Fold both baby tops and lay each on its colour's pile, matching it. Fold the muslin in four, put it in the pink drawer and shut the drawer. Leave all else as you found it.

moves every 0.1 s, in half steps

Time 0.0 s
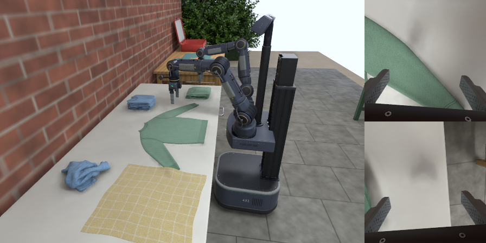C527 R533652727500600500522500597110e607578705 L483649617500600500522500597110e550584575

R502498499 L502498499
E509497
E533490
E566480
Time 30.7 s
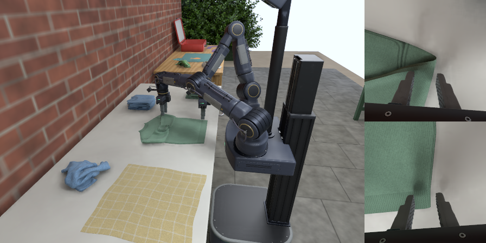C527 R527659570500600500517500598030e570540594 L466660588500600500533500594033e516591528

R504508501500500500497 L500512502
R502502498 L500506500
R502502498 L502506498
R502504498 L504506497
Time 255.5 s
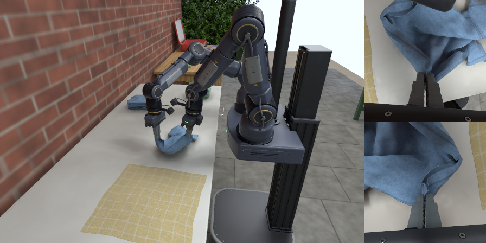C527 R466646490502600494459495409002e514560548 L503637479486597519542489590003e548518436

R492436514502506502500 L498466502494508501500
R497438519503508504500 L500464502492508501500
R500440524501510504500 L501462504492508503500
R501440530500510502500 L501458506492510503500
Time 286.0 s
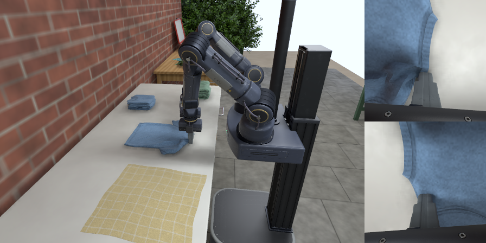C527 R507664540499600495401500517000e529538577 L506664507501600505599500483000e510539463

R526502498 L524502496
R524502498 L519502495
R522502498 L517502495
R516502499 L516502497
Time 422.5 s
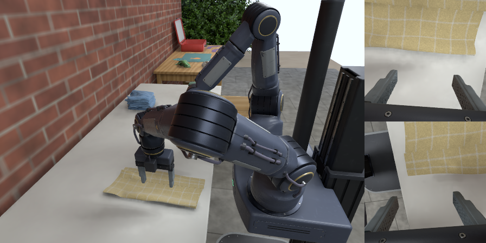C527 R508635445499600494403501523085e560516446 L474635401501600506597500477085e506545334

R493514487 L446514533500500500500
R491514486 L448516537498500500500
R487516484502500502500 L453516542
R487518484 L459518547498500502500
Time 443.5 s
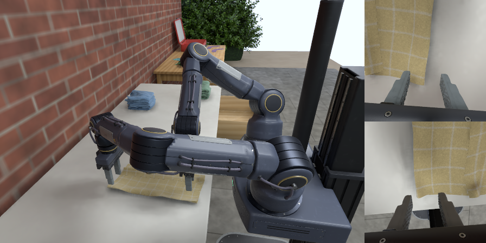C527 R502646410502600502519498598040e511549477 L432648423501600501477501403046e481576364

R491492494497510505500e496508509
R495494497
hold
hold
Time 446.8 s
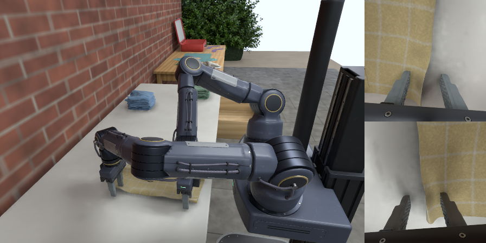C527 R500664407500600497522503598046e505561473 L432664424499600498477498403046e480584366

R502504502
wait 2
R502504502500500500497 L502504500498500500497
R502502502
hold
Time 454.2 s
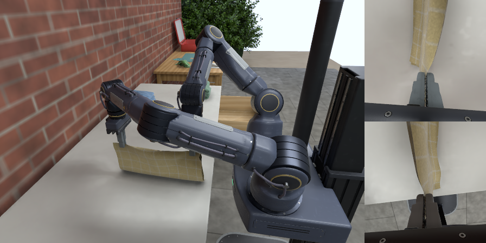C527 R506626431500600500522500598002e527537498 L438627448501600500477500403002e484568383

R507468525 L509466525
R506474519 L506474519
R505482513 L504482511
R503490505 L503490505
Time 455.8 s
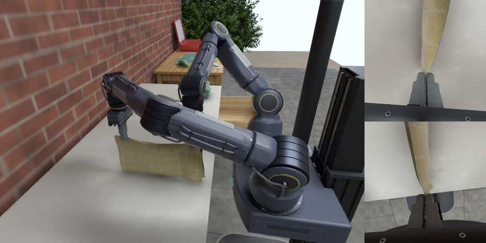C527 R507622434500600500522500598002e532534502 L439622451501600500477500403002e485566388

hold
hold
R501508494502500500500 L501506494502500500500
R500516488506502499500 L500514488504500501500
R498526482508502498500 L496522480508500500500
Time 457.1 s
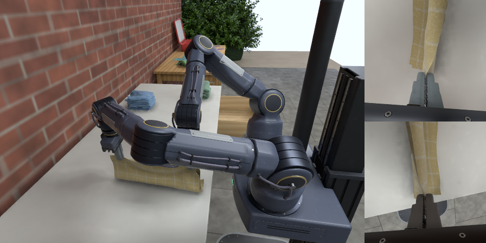C527 R504638422503598518522481596002e516543480 L435638438503598518477518404002e481574367

R494528473512500498500 L496528472512500500500
R494528473512500498500 L496528472512500500500
R496530472512500500500 L494528473514500497500
R496530472512500500500 L494530473514500497500
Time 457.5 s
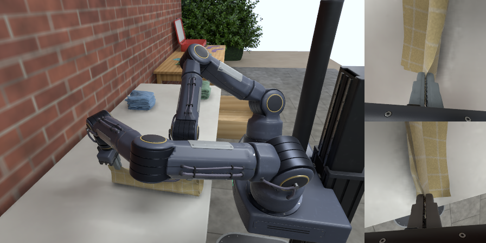C527 R502644416505596528522472593002e511549469 L434644432504596527478528407002e482578358

R494528473512500498500 L494528473514500497500
R494526473512500498500 L497526474512500498500
R495528475512500500500 L496526472512500498500
R494528473512500500500 L494526473512500500500
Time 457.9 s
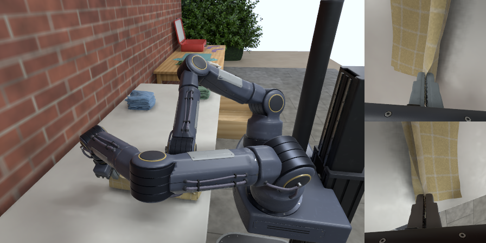C527 R501650410506593536522463590002e509556457 L432650426506593536478536409002e482584350

R494526473512500498500 L494526473512500500500
R496526470510500498500 L494528471512500498500
R494526471510498498500e497542454 L494526471512500498500
R494524471510498500500 L494524471510500498500
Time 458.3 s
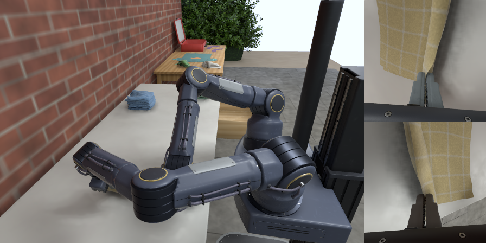C527 R499656404508590543521457588002e508564446 L431655421507590543478543413002e484590343

R494522471510500500500 L494522471510500498500
R494518473508500498500 L494516473508500500500
R495516475506500499500 L494514473506500501500
R496510480504500501500e506516480 L498508480504500499500e506522489
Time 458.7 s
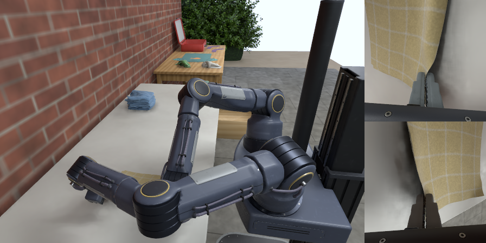C527 R498660397508587549521451585002e509571436 L429660414507587549479549415002e486595338

R497506486e502518481 L499506486
R501502494502500500500
L502500500500500500500
L502496502
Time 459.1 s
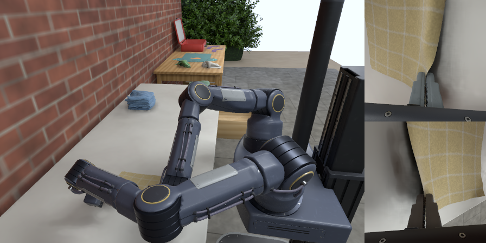C527 R497661395508586550521449584002e510573433 L429661412508587549479550416002e486597337

hold
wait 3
R501498504 L503498504
hold
hold
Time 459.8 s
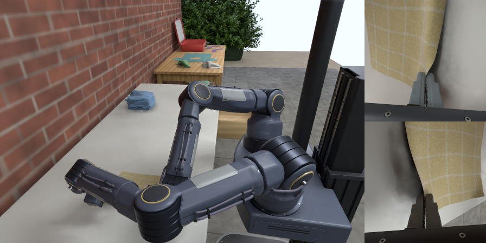C527 R497661396508586550521450584002e510573434 L429661412508587549479550416002e486597337

hold
R502498500500500500518 L502498502500500500518
hold
hold
hold
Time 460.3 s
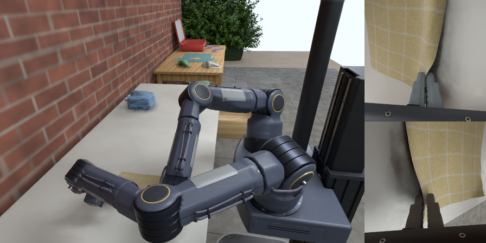C527 R497661396509586550520449584013e510573433 L429661412508587549479550416007e486597337

hold
hold
hold
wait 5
R500486492 L500484492
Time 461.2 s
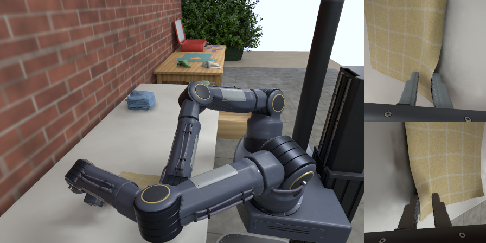C527 R497661395509586550520449584020e510573433 L429660412508587549479550416020e486597337

R498470480 L498468482
R498452472 L496452472
R499442474498498500500 L496442472500498500500
R499446494489490498500 L500446482493490497500
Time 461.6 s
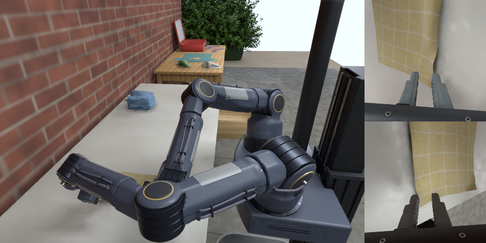C527 R496651390508587549519451585020e512570430 L428650407507587549481550415020e488592334

R501456516481480496500 L505454493485480495500
R502466542478474494500 L509466504480476492500
R505470554478474494500e483456597 L511470506480474492500
R506474562478474494500 L513474505482474491500
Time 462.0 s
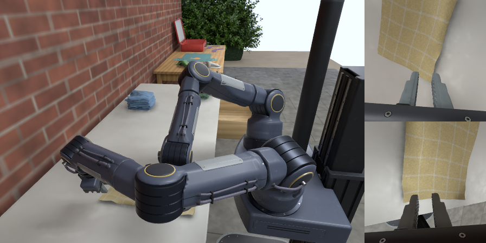C527 R496644399504593535501465593020e510559446 L430643407505592538499538407020e488582336

R505478566478474494500 L516476507482474493500
R504480562478474492500 L518480507480474494500
R502482559476474493500 L518482507480474492500
R498484551483470495500e503490587 L520484506484472493500
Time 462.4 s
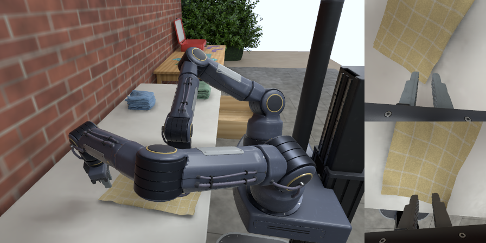C527 R497640410503598522483479596020e509552468 L432640408504596527517526405020e488573340

R495486544487466497500 L521484504489470494500
R490486541489464498500 L523484503491470496500
R486486540489466498500 L525486503493470495500e506480501
R482488540489464498500 L529488504491470496500e508480500
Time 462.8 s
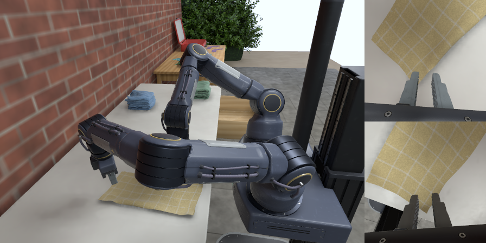C527 R494637420500599512456489589020e511551483 L438637409502598520541518411020e490567341

R479490537489464498500 L531488504491470496500
R477490535489464498500 L533488503491468496500
R478490531489466498500 L533490501491470496500
R475494528489466498500 L533494501491470496500
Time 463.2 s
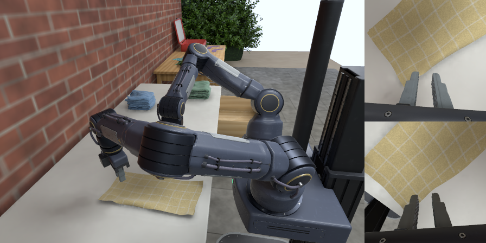C527 R488635427500600504434497575020e513552494 L444635409501599514561510422020e492561341

R473496526490464500500 L535494501493468495500
R474498522492466500500e499524533 L535496501493468495500
R473498518494468501500e497524525 L537498501495466495500
R471498516496468503500e498522519 L537498501495464497500
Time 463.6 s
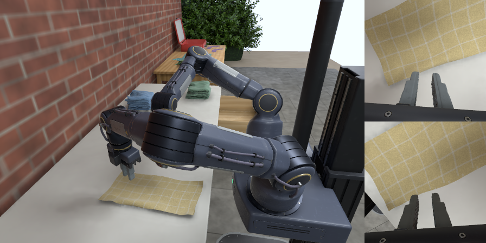C527 R482635431499600498417500556020e513556501 L451635409501599510579505439020e494555342

R470498514496468503500 L538500498497464496500
R471498516496470503500 L540498498497464496500
R468500515495470503500 L540498498497464496500
R469500510495472503500 L538498498497466496500e512482498
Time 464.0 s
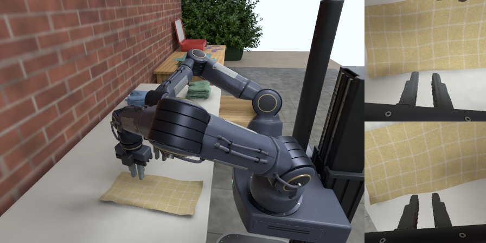C527 R476635434499600495408501538020e513560504 L458635409501600508591502459020e498550342

R473500508496476503500 L533498500498472498500e508488498
R481498506498482502500 L526498499498478498500
R487498505498488500500 L520498500500484498500
R494498501500494500500
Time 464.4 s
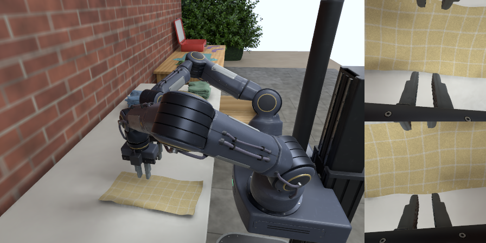C527 R471635435499600493403500524020e512563505 L464635409501600507597501476020e500547342

hold
hold
hold
R502512502500500500528 L502512502498500500528
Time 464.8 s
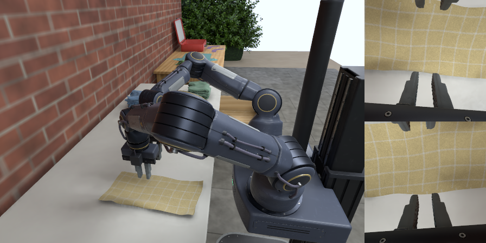C527 R470635435499600493403500524020e512563505 L464635409502600508597500476020e500547341

R502526502 L502526502
R502540500500502500500 L502538500498502500500
R504548499e490526500 L502548500
R504552499500502502500e488532500 L502554502500502500500
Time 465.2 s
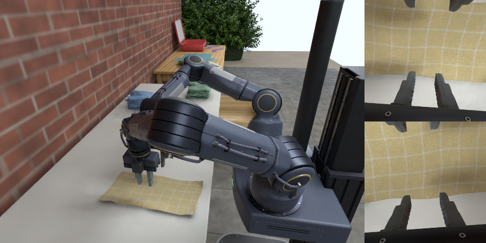C527 R471643435499600493403500525044e510566505 L464642409502600506597500475029e497550343

R502552502 L502554502498502500500
R502552500500502500500 L502552500498504500500
R504552499502504500500 L502552500
R504548499 L500548500
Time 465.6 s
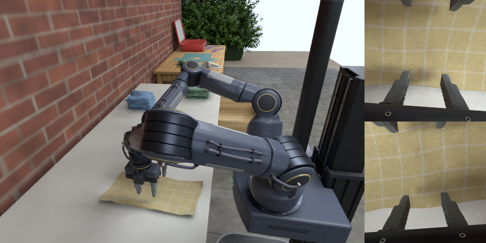C527 R471655435498600494404500527048e508572504 L464655409502600505596500473048e493556345

R504540499 L500540502498502502500
R502530502e494524499 L502530502
R502520500 L502518500
R502510500 L502510500
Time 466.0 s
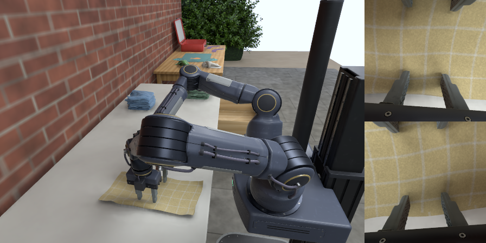C527 R471661435498600494404500527048e507576503 L464661409501600505596500472048e490560346

hold
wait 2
R502504500500502500500 L500504502
R502512500502502500500 L500510502
R502516500 L500514502
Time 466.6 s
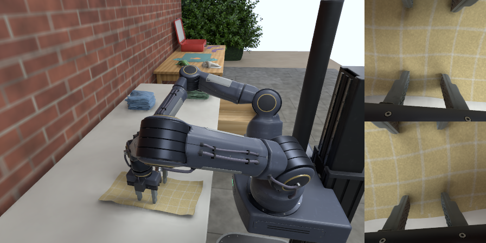C527 R471663435498600495404500528048e506577503 L464663409501600505596500472048e490561347

R502514500 L502514500
R502512502 L502510500
R502510502
R502508502
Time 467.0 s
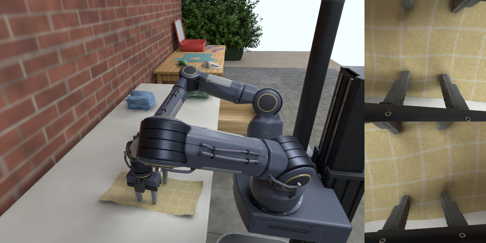C527 R471664435498600495404500528048e506577502 L463664409501600504596500472048e489561348

R502506502 L502506500
hold
L502504500
R502504502
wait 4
R502504502500502500497 L502504500502500500497
hold
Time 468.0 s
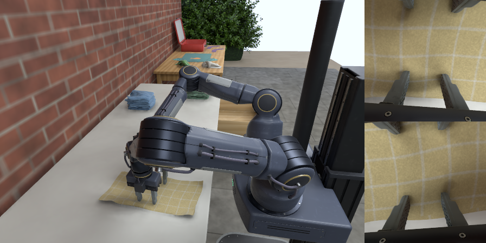C527 R471664435498600495404500528048e506577502 L463664409501600505596500472048e489561347

R502506502500500500500
R502506502500500500497
L502506500500500500497
R500506502500500500497
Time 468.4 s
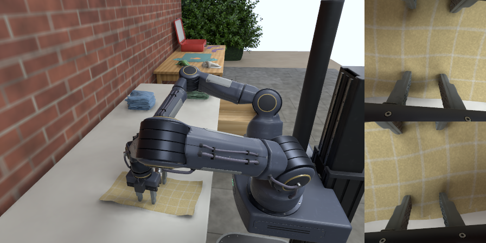C527 R471664435499600495404500528043e506577502 L463664409501600505596500472042e489561347

L504504499500500500497
R502504502500500500497
L502506500500500500497
R502506502500500500497
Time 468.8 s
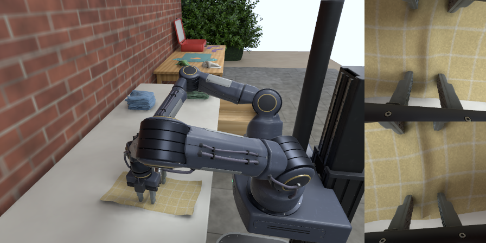C527 R471664435499600495404500528037e506577502 L463664409501600505596500472037e489561347

L504504499500500500497
R502506502500500500497
L504506499500500500497
R502504502500500500497
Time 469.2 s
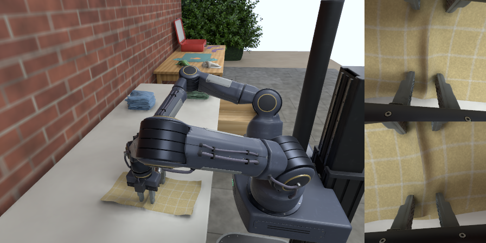C527 R471664435499600495404500528033e506577502 L463664409501600505596500472032e489561347

L502504500500500498497
R500506502500500500497
L502506500500500500497
R502506502500502500497
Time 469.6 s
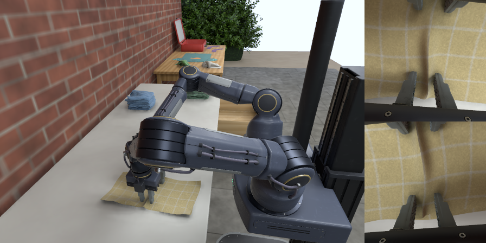C527 R471664435499600495404500528028e506577502 L463664409502600505596500472026e489561347

L504504499500500500497
R502506502500500500497
L504506497500500500497
R503504504500500500497
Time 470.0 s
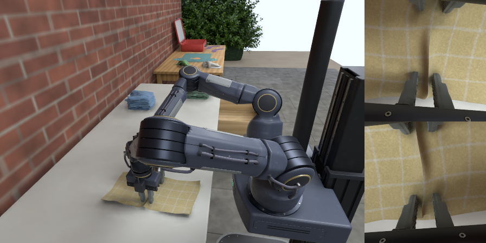C527 R471664435499600496404500528023e506577502 L463664410501600505596500472021e489561348

L504506497500500500497
R500506502500500500497
L504504499500500498497
R503506504500500500497
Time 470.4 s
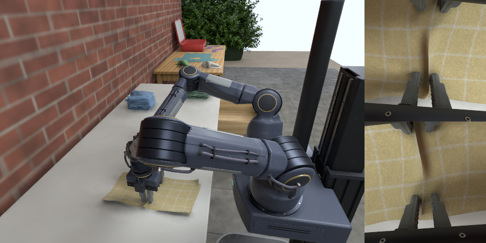C527 R471664435499600495404500528018e506577502 L463664409501600505596500472016e489561347

L502506498500500500497
R503506504500500500497
L504506497500500500497
R503506504500500500497
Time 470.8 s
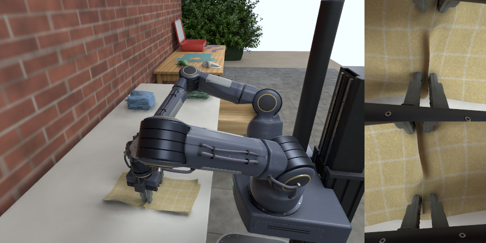C527 R471664435498600495404500528014e506577502 L463664410501600505596500472011e489561347

L504504497500500500497
R503506504500502500497
L502506498500498500497
hold
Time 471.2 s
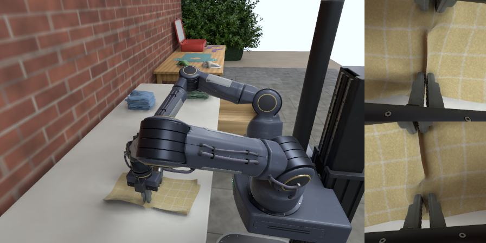C527 R471664435498600495404500528010e506577502 L464664410501600505596500473002e489561347

R503506504502500500497
hold
R501506504500500500500 L502504498
R501506504500500500497
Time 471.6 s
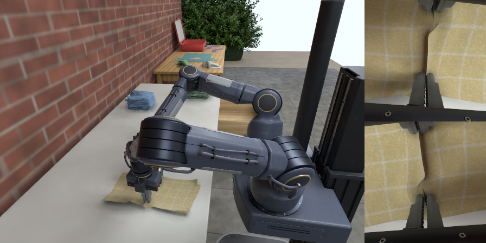C527 R471664435498600495404500528005e506577502 L464664410501600505596500473002e489561347

L502506498
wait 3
R501506504500500500508
hold
L502504498
hold
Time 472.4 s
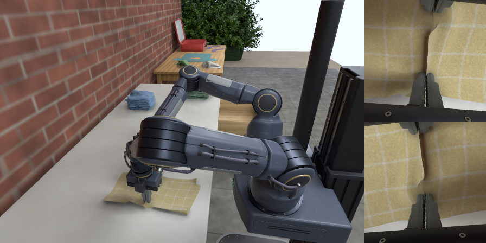C527 R471664435498600495404500528002e506577502 L464664410501600505596500473002e489561347

L502506498
hold
hold
hold
hold
L502504498
hold
L502506498
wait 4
L502504498
hold
hold
R501502504 L502500498
R501500504 L502496498
R501498504 L502492498
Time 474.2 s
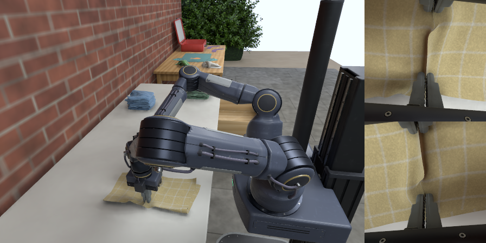C527 R471664435498600495404500528002e506577502 L463663409501600505596500473002e490561347

R503496504 L502490500
hold
hold
hold
L502494498500500500540
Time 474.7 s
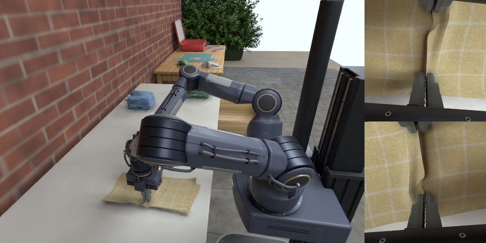C527 R471663435498600495404500528002e506576502 L464662410501600505596500473002e490560347

L501488496498500500540
L500482492498500500540
L498480490496500501540
L497482486496500501540
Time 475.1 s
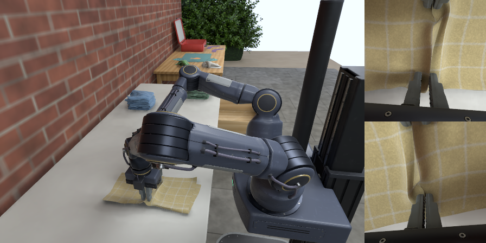C527 R471663435498600495404500528002e506576502 L463660408501600504596500473011e491558346

L495484487494500501529
L496490480
L496498480496500501500
L496506482
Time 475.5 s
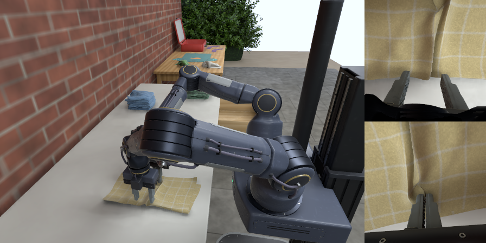C527 R471663435498600495404500528002e506576502 L462658404501600501596499473048e492556345

L497510486498500500500
L500514492
L502516498
L502512502
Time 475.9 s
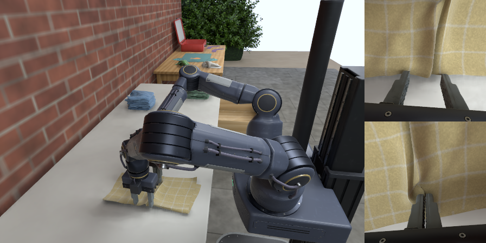C527 R471663435498600495404500528002e506576502 L461660402501600500596499473048e492558345

L502508502
hold
hold
hold
L500500500
